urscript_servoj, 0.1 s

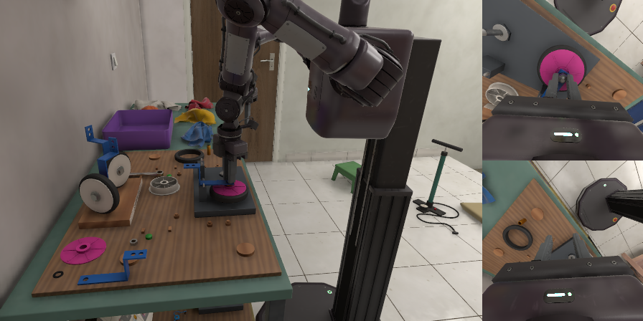R joints 130 69 -123 137 -83 12 92, 335 -261 184, 0 0 -100, -89 45 0, 41. L joints 122 11 -131 120 -46 12 -133, 366 52 102, 0 0 -100, -58 82 0, 16. Torso joints 765. Base. Camera 343 912 531, -1 -92 -40, -100 0 2
servoj([2.2645, 1.2020, -2.1502, 2.3926, -1.4502, 0.2135, 1.5979]) # right
rq_move(161) # right
servoj([2.1375, 0.1980, -2.2904, 2.0974, -0.8082, 0.2145, -2.3221]) # left
rq_move(218) # left
set_torso([0.765])
set_base([0.000, 0.000, 0.0000])

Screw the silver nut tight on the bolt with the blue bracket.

servoj([2.2643, 1.2022, -2.1507, 2.3912, -1.4502, 0.2135, 1.5963]) # right
servoj([2.1437, 0.1867, -2.2975, 2.0945, -0.7974, 0.2205, -2.3967]) # left
rq_move(255) # left
set_base([0.000, 0.000, -0.0001])
